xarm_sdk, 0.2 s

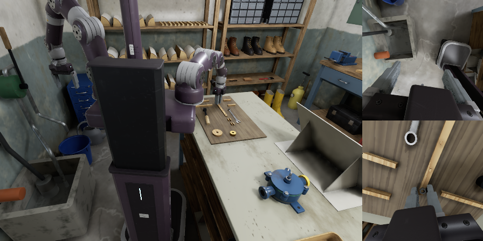R 566 -391 36, 0 -1 -100, -73 68 -1, 21. L 239 499 262, 0 0 -100, 0 -100 0, 94. Base. Camera -704 -206 716, 82 6 -56, 8 -100 2
right.set_servo_cartesian([565.9, -390.6, 36.1, -179.7, -0.5, -133.2])
right.set_gripper_position(192)
left.set_servo_cartesian([239.3, 498.7, 262.5, 179.9, 0.1, 0.0])
left.set_gripper_position(850)
base.move(0.0, 0.0, 0.0)

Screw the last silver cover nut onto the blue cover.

right.set_servo_cartesian([566.2, -390.5, 32.5, -179.6, -0.4, -133.2])
left.set_servo_cartesian([239.4, 498.7, 262.4, 179.9, 0.1, 0.0])
base.move(0.1, 0.0, 0.0)
